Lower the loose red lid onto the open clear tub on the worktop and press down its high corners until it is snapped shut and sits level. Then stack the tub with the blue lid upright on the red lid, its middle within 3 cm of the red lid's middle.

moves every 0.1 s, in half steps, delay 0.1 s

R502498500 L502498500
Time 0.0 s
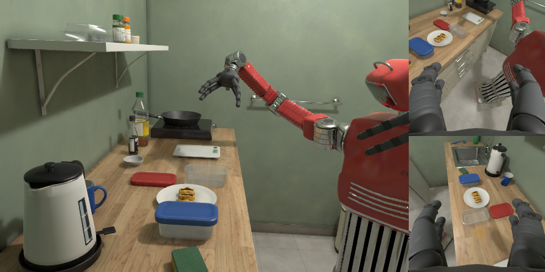C517 R520548541470556423405491531126t518426647i518574647m482574647r482426647e595565618 L609547414467560573586488549126t518574647i518426647m482426647r482574647e683572361

R502492502 L502492502
R502478502e500486502 L502478502e485496506
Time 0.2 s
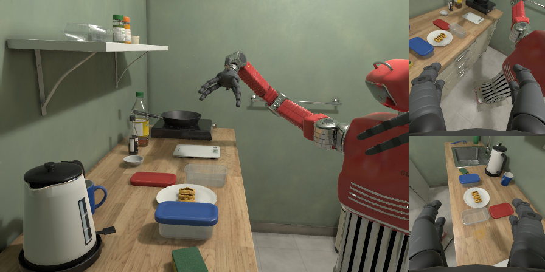C517 R520548541470556423405491531126t518426647i518574647m482574647r482426647e595565618 L609547414467560573586488549126t518574647i518426647m482426647r482574647e683572361

R504464503e499472504 L504462503e478486513
R504452503e497462504 L504450503e482472513
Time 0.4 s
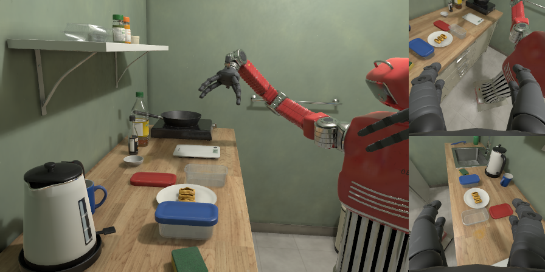C517 R520544542470556423405491531126t518426647i518574647m482574647r482426647e595562618 L609543414467560573586488549126t518574647i518426647m482426647r482574647e680570363

R504446503e494458501 L502446502e484464514
R500448500e494458501 L500450502e486464512
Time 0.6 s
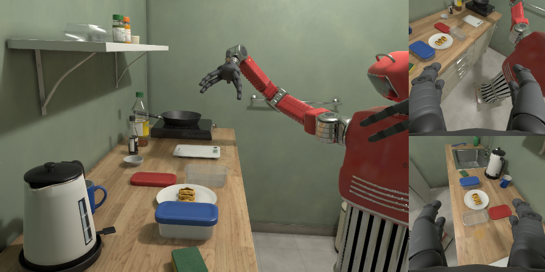C517 R521538542470556423405491531126t518426647i518574647m482574647r482426647e594557618 L610537415467560573586488549126t518574647i518426647m482426647r482574647e678566364

R498452500e498458502 L500454500e490464511
R500458500e500462502 L502458500e495466509
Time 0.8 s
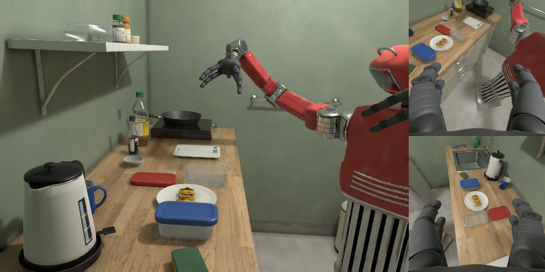C517 R520533542470556423405491531126t518426647i518574647m482574647r482426647e593552618 L609532415467560573586488549126t518574647i518426647m482426647r482574647e677562365

R502460500e500464502 L502460500e495468507
R500464500e500466502 L500464502e495470507
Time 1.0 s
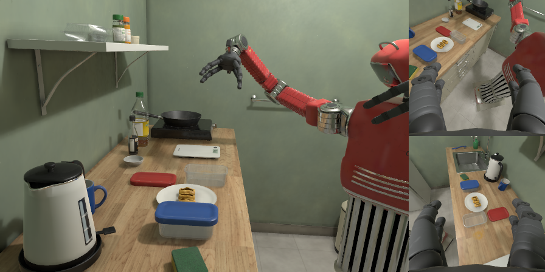C517 R520529542470556423405491531126t518426647i518574647m482574647r482426647e593548618 L609528415467560573586488549126t518574647i518426647m482426647r482574647e677559366

R500464500e500466502 L498464500e495472507
R500468500e501466504 L500468500e495474507
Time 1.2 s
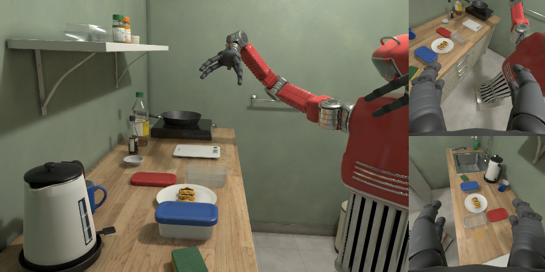C517 R520526542470556423405491531126t518426647i518574647m482574647r482426647e593545618 L609524415467560573586488549126t518574647i518426647m482426647r482574647e676555367

R500478500e509468505 L500478500e497484506
L500494500e497498504
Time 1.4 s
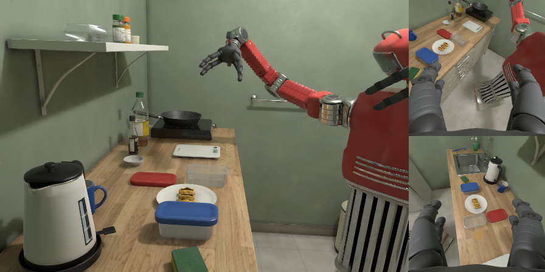C517 R520523541470556423405491531126t518426647i518574647m482574647r482426647e594541619 L609522414467560573586488549126t518574647i518426647m482426647r482574647e676553368

hold
hold
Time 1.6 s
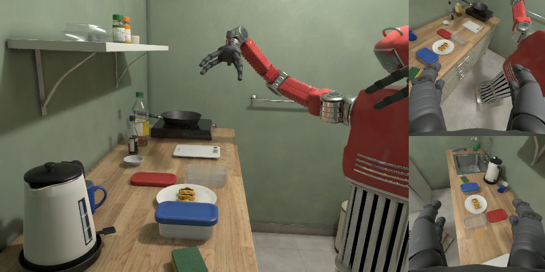C517 R520523541470556423405491531126t518426647i518574647m482574647r482426647e594540619 L609522414467560573586488549126t518574647i518426647m482426647r482574647e675554368

hold
hold
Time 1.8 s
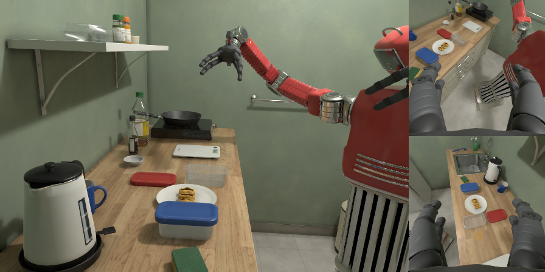C517 R520523541470556423405491531126t518426647i518574647m482574647r482426647e594540619 L609522414467560573586488549126t518574647i518426647m482426647r482574647e675554368

R486514496500506498500
R469534489503514496500
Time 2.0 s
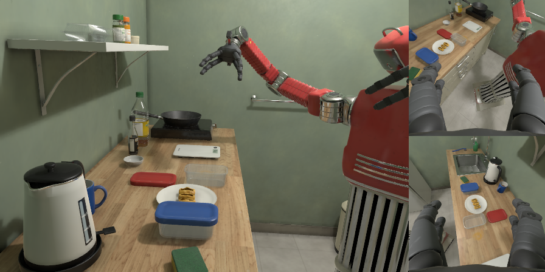C517 R519525541469556423406491532126t518426647i518574647m482574647r482426647e594540619 L609522414467560573586488549126t518574647i518426647m482426647r482574647e675554368

R452552482503524492500
R443564479504530488500
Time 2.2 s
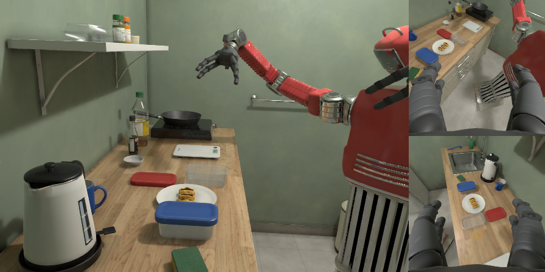C517 R513531539464558427409494540126t518426647i518574647m482574647r482426647e594539619 L609522414467560573586488549126t518574647i518426647m482426647r482574647e675554368

R443566479504534488500
R441568479506536489500
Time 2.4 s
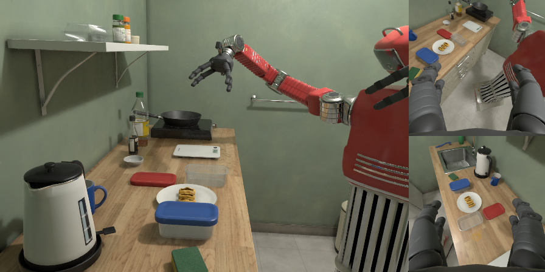C517 R507538537458561433414497551126t518426647i518574647m482574647r482426647e593537618 L609522414467560573586488549126t518574647i518426647m482426647r482574647e675554368

R441564479505536491500e470490483
R443564479506536489500
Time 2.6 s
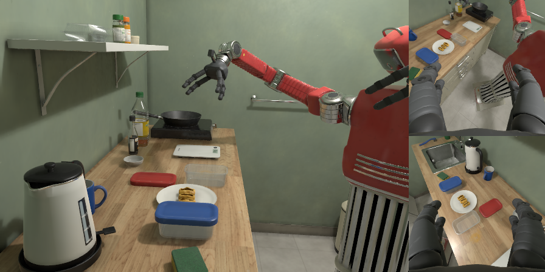C517 R500546535453564440421499562126t518426647i518574647m482574647r482426647e590536616 L609522414467560573586488549126t518574647i518426647m482426647r482574647e675554368

R445562479504536488500
R446560480504536488500
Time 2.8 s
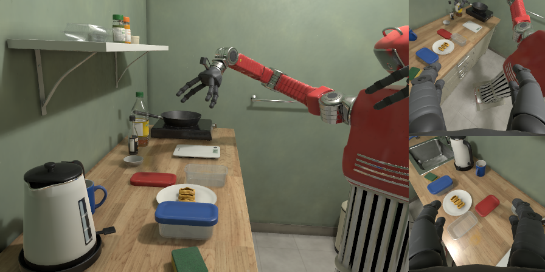C517 R494553533448568448430502572126t518426647i518574647m482574647r482426647e585536613 L609522414467560573586488549126t518574647i518426647m482426647r482574647e675554368

R446558480505536491500
R445560479506536489500
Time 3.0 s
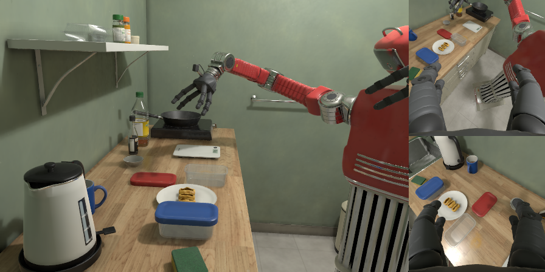C517 R488560530445571456440503580126t518426647i518574647m482574647r482426647e579537610 L609522414467560573586488549126t518574647i518426647m482426647r482574647e675554368

R445558479506536489500
R444560481505536491500
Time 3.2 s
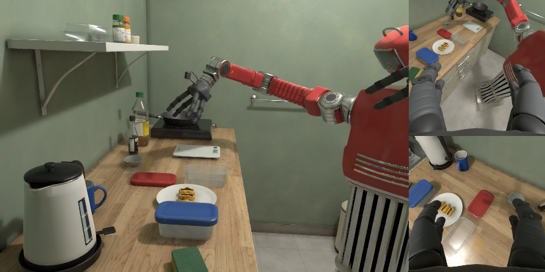C517 R481567528443575465451504587126t518426647i518574647m482574647r482426647e571543605 L609522414467560573586488549126t518574647i518426647m482426647r482574647e675554368

R445562479505538491500
R445564479506538489500
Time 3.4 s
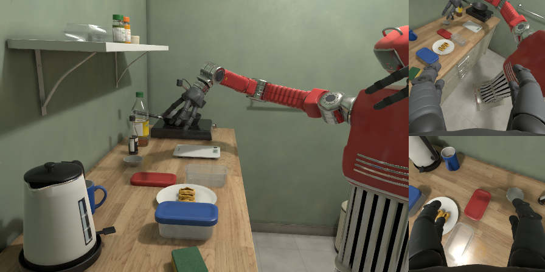C517 R475574527442577474464504593126t518426647i518574647m482574647r482426647e564552598 L609522414467560573586488549126t518574647i518426647m482426647r482574647e675554368

R445570479506536489500e440580418
R446572480506534489500e453560422
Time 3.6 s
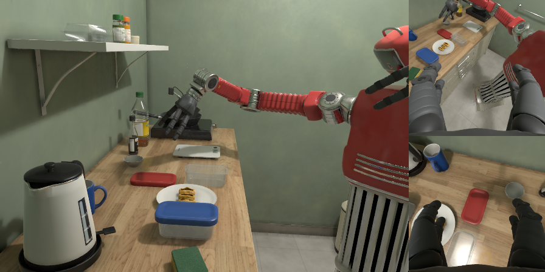C517 R469582524443581484477503597126t518426647i518574647m482574647r482426647e557562589 L609522414467560573586488549126t518574647i518426647m482426647r482574647e675554368

R450578480505534491500
R454584483505534491500
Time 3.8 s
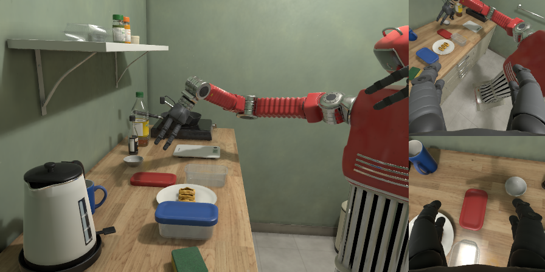C517 R463591522445583492490502599126t518426647i518574647m482574647r482426647e552567580 L609522414467560573586488549126t518574647i518426647m482426647r482574647e675554368

R462580486505526493500
R471572489503516496500
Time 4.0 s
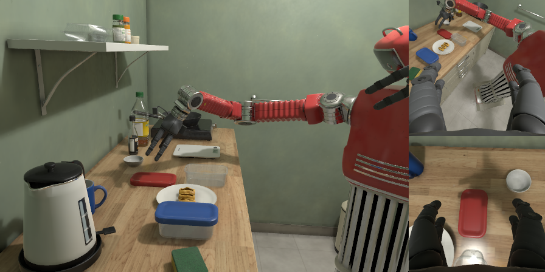C517 R459600521448585500500501600126t518426647i518574647m482574647r482426647e550571573 L609522414467560573586488549126t518574647i518426647m482426647r482574647e675554368

R481558495502508498500
R488542498
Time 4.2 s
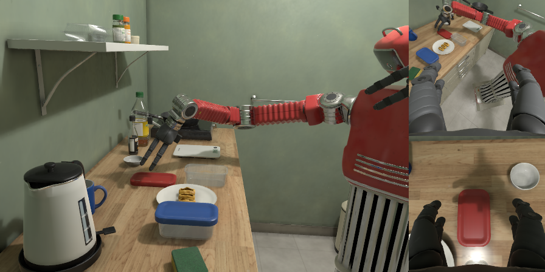C517 R457607520449586502504500600126t518426647i518574647m482574647r482426647e549574570 L609522414467560573586488549126t518574647i518426647m482426647r482574647e675554368

R494520499
hold
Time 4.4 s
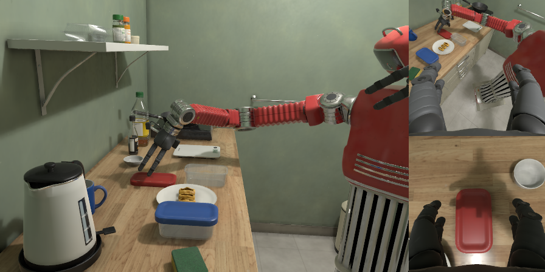C517 R456610520449586502504500600126t518426647i518574647m482574647r482426647e549575569 L609522414467560573586488549126t518574647i518426647m482426647r482574647e675554368

R502496500
hold
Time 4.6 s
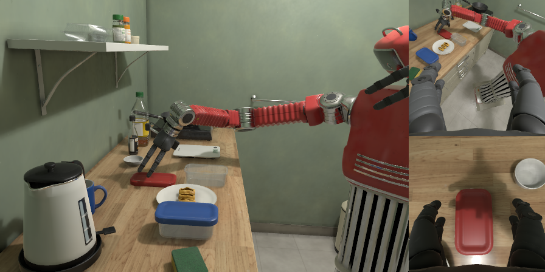C517 R456610520448586502504500600126t518426647i518574647m482574647r482426647e549575569 L609522414467560573586488549126t518574647i518426647m482426647r482574647e675554368

hold
hold
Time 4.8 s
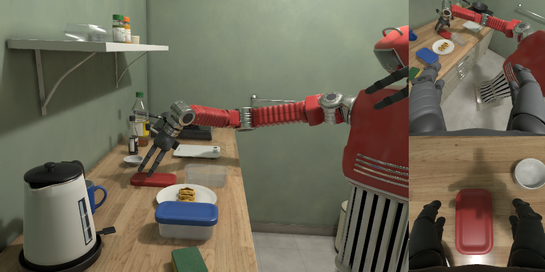C517 R456610520448586502504500600126t518426647i518574647m482574647r482426647e549575569 L609522414467560573586488549126t518574647i518426647m482426647r482574647e675554368

R502494502
R504494503
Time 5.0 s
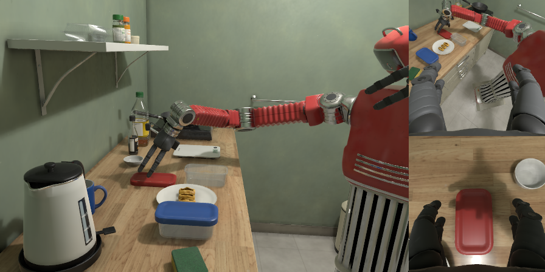C517 R456610520448586502504500600126t518426647i518574647m482574647r482426647e549575569 L609522414467560573586488549126t518574647i518426647m482426647r482574647e675554368

hold
hold
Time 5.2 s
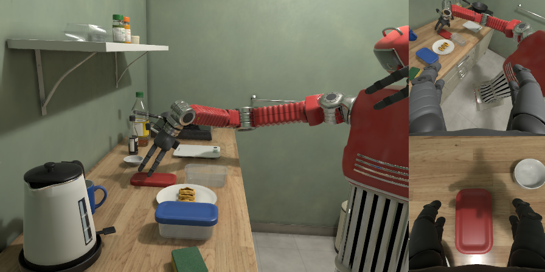C517 R456610520448586502504500600126t518426647i518574647m482574647r482426647e549575570 L609522414467560573586488549126t518574647i518426647m482426647r482574647e675554368

hold
R503512494t500503500i500497500m500497500r500503500
